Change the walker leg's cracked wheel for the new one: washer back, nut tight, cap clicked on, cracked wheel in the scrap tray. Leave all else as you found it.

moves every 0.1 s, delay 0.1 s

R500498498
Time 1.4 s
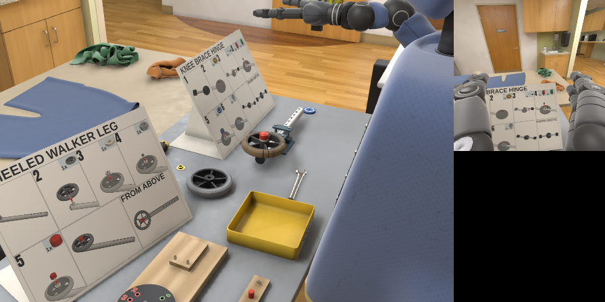C531 R532597614415507551552511585152t500408677i515590678m485590678e691660568

B496500500
B487500500
B474500500
B461500500
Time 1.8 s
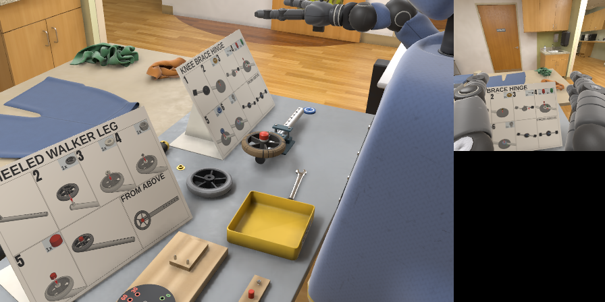C531 R536597611415507551552511585152t500408677i515590678m485590678e695660565

B451500500
B443500500
B437500500
B434500500
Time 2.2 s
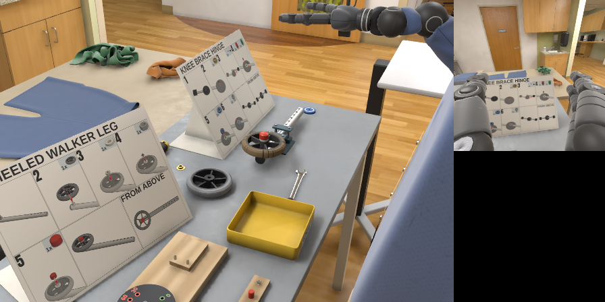C531 R557597594415507551552511585152t500408677i515590678m485590678e713660551

B436500499
B440500499
B446500500
B456500500
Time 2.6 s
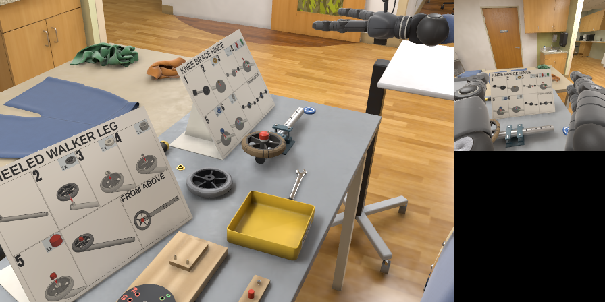C531 R576597579415507551552511585152t500408677i515590678m485590678e732660535

B468500499
B481500499
hold
hold
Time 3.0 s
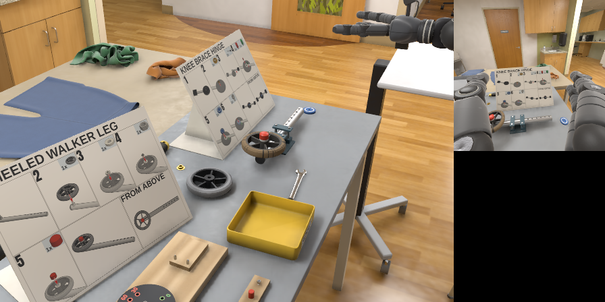C531 R582596575415507552552511585152t500408677i515590678m485590678e740660529

hold
hold
hold
hold
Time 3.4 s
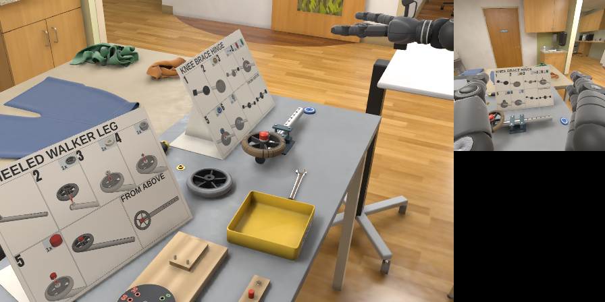C531 R582597575415507552552511585152t500408677i515590678m485590678e740660529

hold
hold
hold
hold
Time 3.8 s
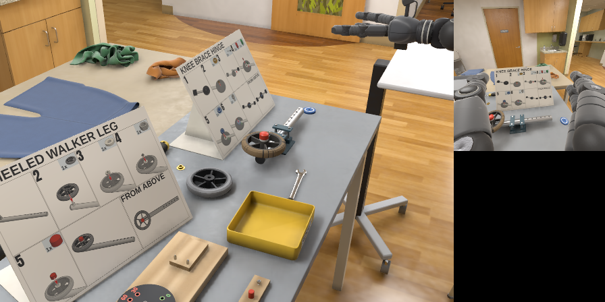C531 R581597576415507552552511585152t500408677i515590678m485590678e740660529

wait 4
R499499498t500503500i500497500m500497500
R499500498t500512500i500489500m500489500
R499499498i500489500m500489500
Rt500510499i500490499m500490499
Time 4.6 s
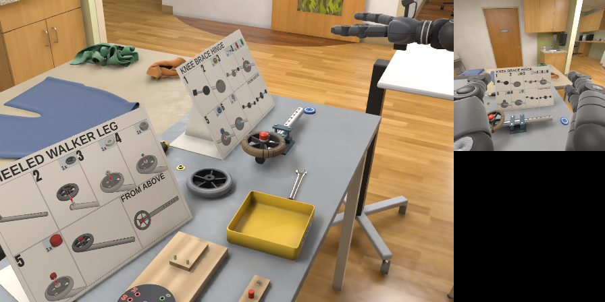C531 R581597575415507552552511585136t500420677i515579679m485579679e740660529

Rt500507499i500490499m500490499
Rt500506500i500489500m500489500
Rt500506500i500488500m500488500
Rt500507500i500488500m500488500
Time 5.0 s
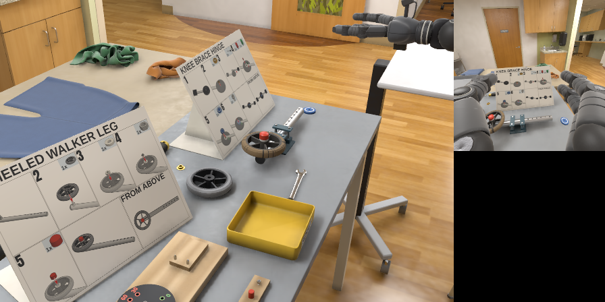C531 R581597575415507552552511585114t500428677i515565678m485565678e740660529

R500498498t500507500i500488500m500488500
R501497496t500508500i500488500m500488500
Rt500508500i500488500m500488500
Rt500509500i500488496m500488496
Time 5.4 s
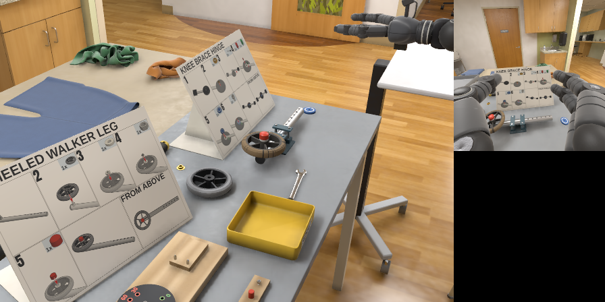C531 R581597575415507552552511585093t500437677i515552678m485552678e740660529

Rt500509500i500488490m500488490
Rt500510500i500487483m500487483
Rt500509500i500493489m500493489
Rt500511493i500496493m500496493
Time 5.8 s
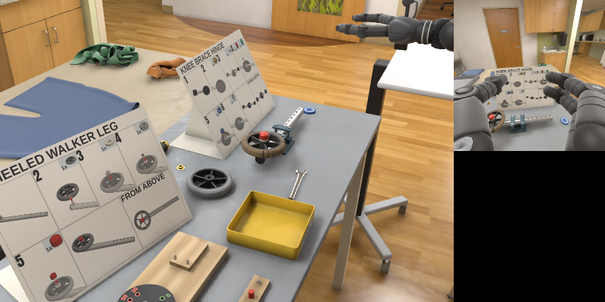C531 R581597575415507552552511585063t500450676i515535662m485535662e740660529

R499498498t500512488i500498497m500498497
R498499498t500512484
R497499498499499500500t500509494i500498499m500498499
R497500497t500505502i500495498m500495498
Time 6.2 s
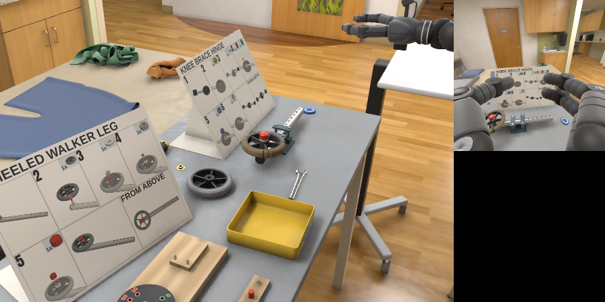C531 R581597575414507551551511585046t500464663i515533660m485533660e740659530

R496500497499499501500t500497503i500501500m500501500e496509497
R495500496498499501500t500500495i500502501m500502501e494510499
R494501496t500502496i500499500m500499500e494507500
R493501496498499500500t500502495i500501500m500501500e494506501
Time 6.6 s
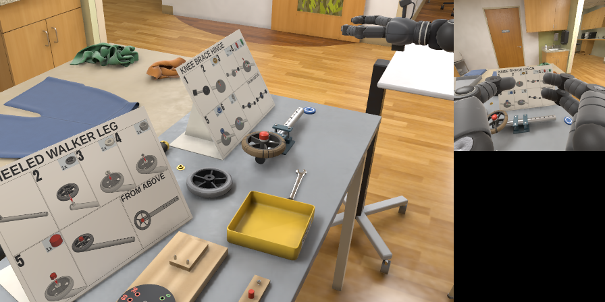C531 R579598574414508550551514585045t500465661i515533660m485533660e738660531

R492502495498498501500
R491502495497498501500
R490503495497498501500e494505501
R490502494497498501500e492506501
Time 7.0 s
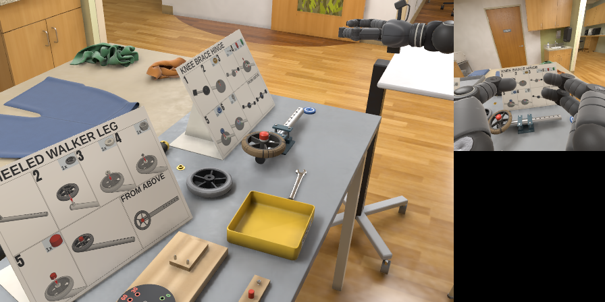C531 R575600572412509548548518586045t500466659i515533660m485533660e735661532

R489503493497498501500e490508501
R488502493497498500500e490507503
R487504493496497500500e490507503
R486504492496497501500e492506502
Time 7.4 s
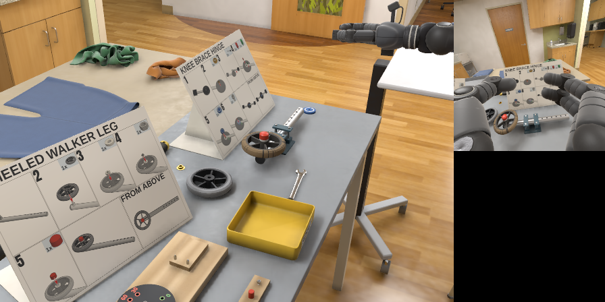C531 R570602570411510544545522586045t500466659i515533660m485533660e731662534

R485503492496497501500e491506503
R485503491496497501500e489506504
R484504490496497501500e488506503
R483505489495497500500e488506505
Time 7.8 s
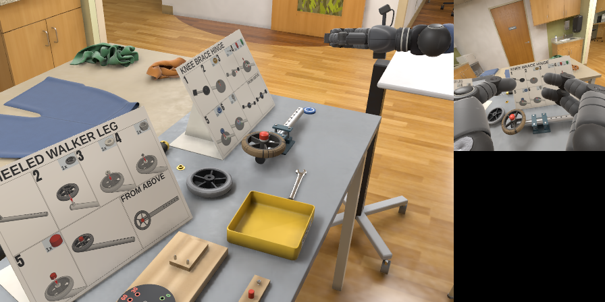C531 R563604566409512540541529586045t500466659i515533660m485533660e727663537

R482503489495496500500e487503506
R482504488495496500500e487505505
R482505488495496500500
R481505487495496500500
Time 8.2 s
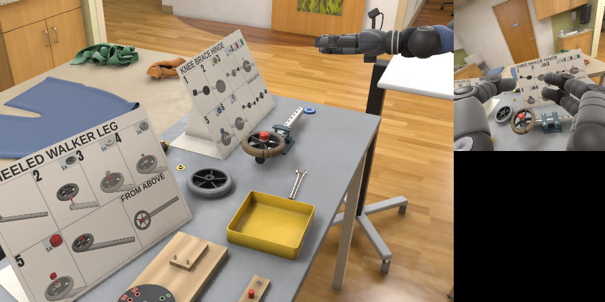C531 R555607562407515533537535586045t500465659i515533660m485533660e720663540

R480504486495496500500
R479505485494496500500
R479505485494496500500
R479505484495496500500
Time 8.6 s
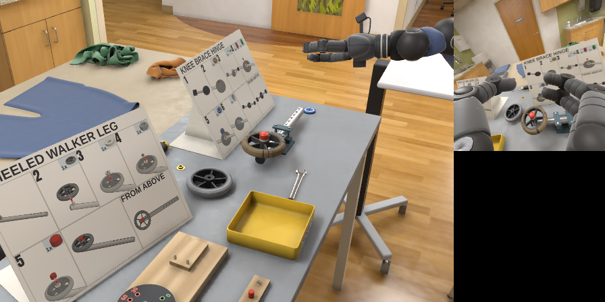C531 R546610556405518527532542585045t500465659i515533660m485533660e714662544

R479504483495495499500
R479504482494495499500
R479505482494496499500e484498508
R479506481494496499500e485497508
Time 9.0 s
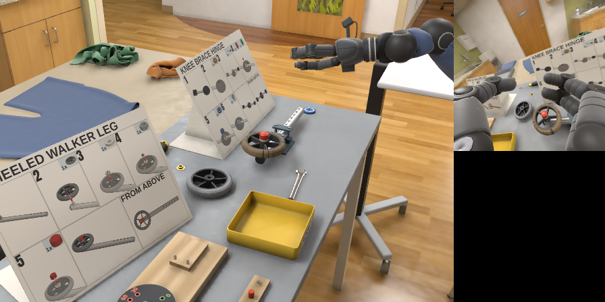C531 R539612549404520521528548583045t500465659i515533660m485533660e705661547

R479505481495495498500e485494509
R479504481495495498500e485493509
R479505480495496498500e485494508
R480506479495496497500e485492509
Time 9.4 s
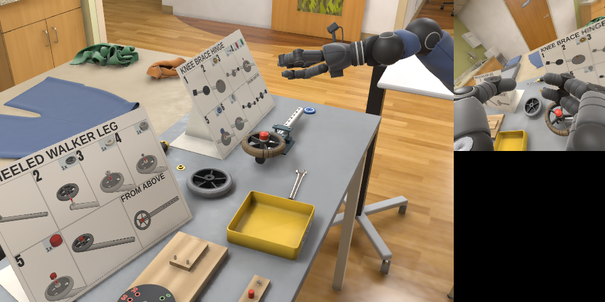C531 R530615541404524513525554581045t500465659i515533660m485533660e697659552

R480506479495496497500e485490509
R480506479495496497500e485490509
R481506479495495497500e486488509
R482506479495496496500e485487510
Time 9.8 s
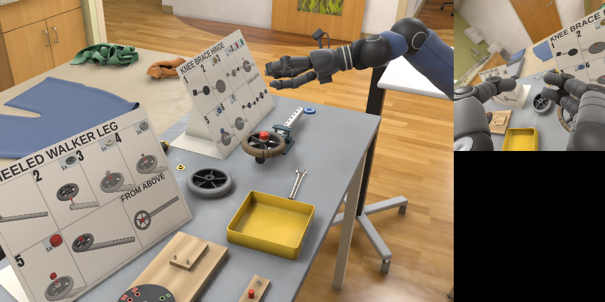C531 R522619533405529506523558578045t500465659i515533660m485533660e689654556

R483507479495496496500e484487509
R483507479495496496500e484487508
R484508480496497495500e485485509
R485507480496497495500e485483509
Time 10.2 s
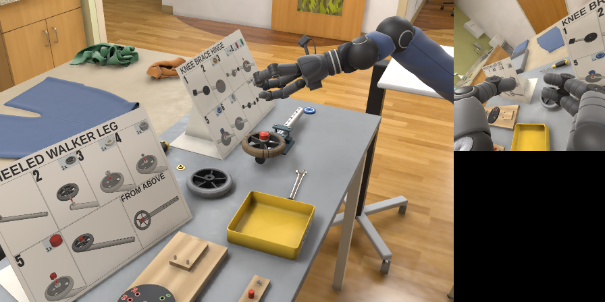C531 R514623523407536499523562575045t500465659i515533660m485533660e680649560

R486508480496497495500e485483508
R487508481497497495500e486483508
R488508482497498494500e486480509
R489509483497498494500e486481508
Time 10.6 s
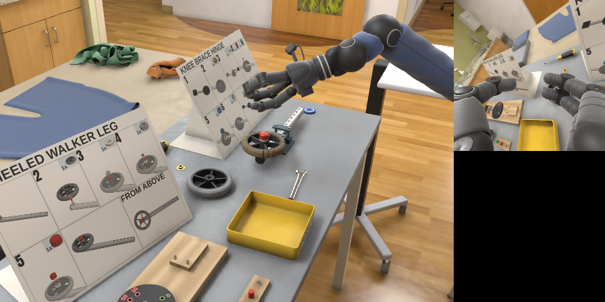C531 R509627516410543494526564573045t500465659i515533660m485533660e673641563

R490509484497498494500e487481507
R491510485498499494500e488480507
R492509486498499494500e488479506
R493510487498499493500e490478507
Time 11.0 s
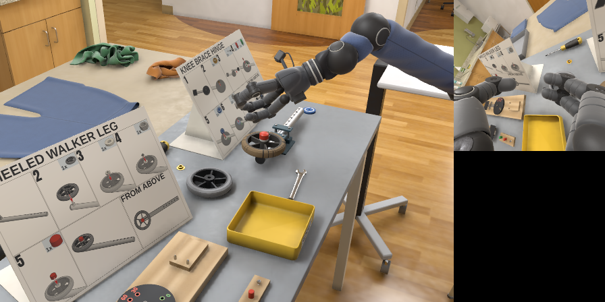C531 R505632511413549492529564571045t500465659i515533660m485533660e666633566

R494511489498500493500e489478506
R495511491499501493500e489478506
R496511492499501493500e489477505
R497510493499501493500e491477505
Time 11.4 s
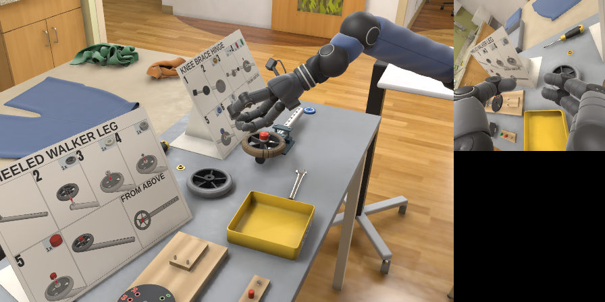C531 R503637507418557491536562570045t500465659i515533660m485533660e660623568

R498510494499501493500e491477504
R499510496499501493500e494476504
R500510498500502493500e492476503
R501509500500503493500e493476503
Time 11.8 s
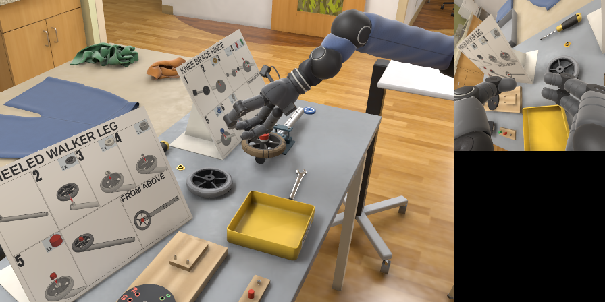C531 R503642506424564492543559568045t500465659i515533660m485533660e656613570

R501509501500503494500e495476502
R502508503501503494500e496475502
R503509504501503493500e495476502
R504508505501504493500e495476502
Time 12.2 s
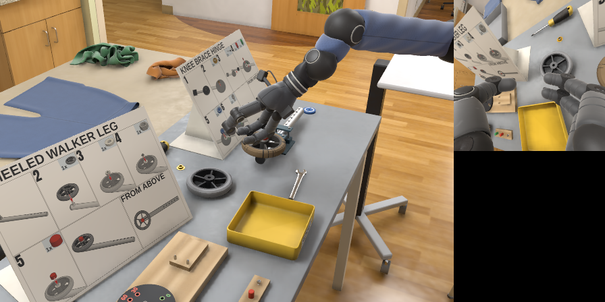C531 R504647508430571496552554566045t500465659i515533660m485533660e652603570

R504508506501504494500e496477500
R505507507501504494500
R506507509501504494500e496480500
R506505510501505495500e497473499
